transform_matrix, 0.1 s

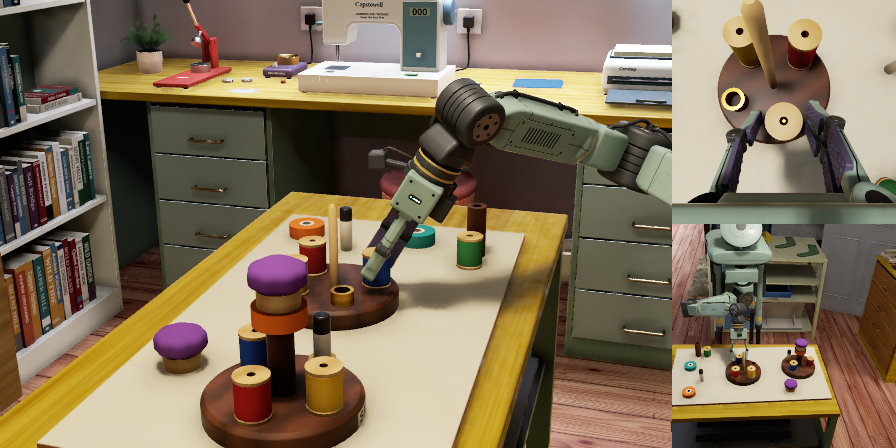R 749 -87 77, 50 -3 -87, -7 -100 -1, 56. Base. Camera 562 1062 537, 20 -92 -33, -98 -20 -2
matrix: 0.864 -0.072 0.498 0.749 -0.067 -0.997 -0.028 -0.087 0.499 -0.009 -0.867 0.077; gripper: 0.056
base: 0.000 0.000 0.000

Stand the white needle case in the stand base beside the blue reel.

matrix: 0.864 -0.073 0.498 0.741 -0.067 -0.997 -0.029 -0.087 0.499 -0.009 -0.867 0.092
